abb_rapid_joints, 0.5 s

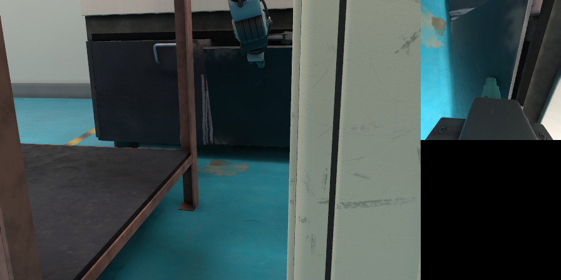R joints 25 78 -39 90 50 -25 -76, 507 -781 346, -1 -90 -44, 1 -44 90, 0. Torso joints 241. Camera 373 426 462, 22 -94 -27, -97 -23 -3
MoveAbsJ [24.8,77.6,-38.5,90.0,50.2,-24.8,-76.2], vmax, fine, tool0;
g_MoveTo 0.0;
Set_torso [241.2];

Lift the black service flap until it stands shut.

MoveAbsJ [32.1,81.3,-42.5,75.1,53.1,-16.3,-82.0], vmax, fine, tool0;
g_MoveTo 0.2;
Set_torso [239.8];
